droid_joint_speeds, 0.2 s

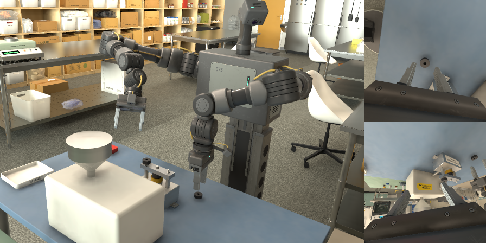R joints 111 50 -110 127 -43 -22 120, 560 -192 1043, 61 41 -68, -62 78 -8, 80. L joints 102 14 -114 97 -68 9 92, 525 118 902, 1 1 -100, 99 16 1, 46. Torso joints 716. Base. Camera 1436 659 1516, -77 -53 -34, -58 81 5

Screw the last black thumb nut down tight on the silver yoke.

[0.00, 0.00, 0.00, 0.00, 0.00, 0.00, -0.01, 0.27, -0.01, -0.02, 0.00, -0.03, -0.01, 0.00, 0.03, 0.58, 0.000, 0.000, 0.000, 0.00]
